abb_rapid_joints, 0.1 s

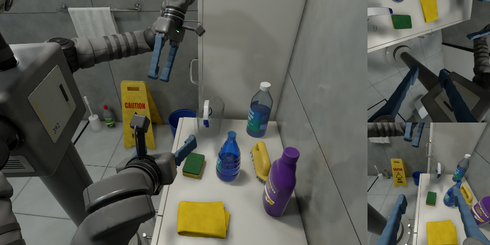R joints 35 48 -3 123 -103 102 -70, 438 -171 311, 16 87 -47, 98 -7 21, 110. L joints 81 35 -44 104 -110 137 -2, 405 96 352, -31 -48 -82, -43 -70 57, 50. Camera 498 -550 711, -3 76 -65, 100 0 -5
T_ROB_R: MoveAbsJ [35.5,47.7,-3.1,122.6,-102.9,101.9,-69.6], vmax, fine, tool0;
T_ROB_R: g_MoveTo 110.0;
T_ROB_L: MoveAbsJ [80.6,34.9,-44.2,103.8,-110.1,136.9,-1.7], vmax, fine, tool0;
T_ROB_L: g_MoveTo 49.8;

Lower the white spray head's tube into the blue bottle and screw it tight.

T_ROB_R: MoveAbsJ [32.4,45.3,-3.8,123.6,-109.1,97.4,-64.0], vmax, fine, tool0;
T_ROB_L: MoveAbsJ [88.5,29.6,-55.1,97.0,-118.3,142.9,10.1], vmax, fine, tool0;
